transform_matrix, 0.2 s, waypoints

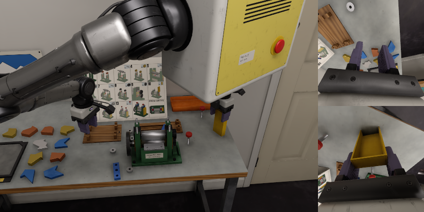R 202 -256 109, 0 -1 -100, -100 2 0, 56. L 372 273 189, 0 0 -100, -47 88 0, 35. Base. Camera -422 521 830, 66 -48 -57, -59 -81 -1
right matrix: -0.020 -1.000 -0.004 0.202 -1.000 0.020 -0.006 -0.256 0.006 0.003 -1.000 0.109; gripper: 0.056
left matrix: -0.880 -0.475 -0.002 0.372 -0.475 0.880 -0.005 0.273 0.004 -0.003 -1.000 0.189; gripper: 0.035
base: 0.000 0.000 0.000

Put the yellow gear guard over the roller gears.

right matrix: -0.018 -1.000 -0.003 0.202 -1.000 0.018 -0.008 -0.256 0.008 0.003 -1.000 0.114; gripper: 0.046
left matrix: -0.882 -0.471 -0.001 0.371 -0.471 0.882 -0.004 0.272 0.003 -0.003 -1.000 0.190
base: 0.000 0.001 -0.001
